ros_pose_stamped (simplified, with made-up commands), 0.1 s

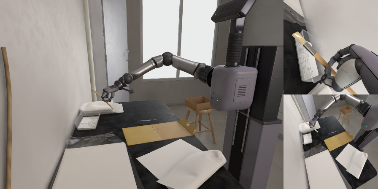R 684 -244 109, 45 0 -89, 74 55 38, 1, tips 15 29 90, 16 47 91, 5 38 53, -8 36 47. Camera 635 764 439, -16 -95 -28, -98 17 -1
pose: {position: {x: 0.6839, y: -0.2445, z: 0.1092}, orientation: {x: 0.461, y: 0.857, z: 0.110, w: 0.205}}
gripper: {position: 0.0009}
thumb: {thumb_x: 0.0147, thumb_y: 0.0290, thumb_z: 0.0903}
index: {index_x: 0.0160, index_y: 0.0475, index_z: 0.0914}
middle: {middle_x: 0.0052, middle_y: 0.0376, middle_z: 0.0531}
ring: {ring_x: -0.0084, ring_y: 0.0359, ring_z: 0.0465}

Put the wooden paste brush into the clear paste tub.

pose: {position: {x: 0.7426, y: -0.2272, z: 0.1045}, orientation: {x: 0.536, y: 0.800, z: 0.109, w: 0.246}}
gripper: {position: 0.0000}
thumb: {thumb_x: 0.0156, thumb_y: 0.0350, thumb_z: 0.0878}
index: {index_x: 0.0167, index_y: 0.0421, index_z: 0.0885}
middle: {middle_x: 0.0052, middle_y: 0.0371, middle_z: 0.0538}
ring: {ring_x: -0.0084, ring_y: 0.0354, ring_z: 0.0468}
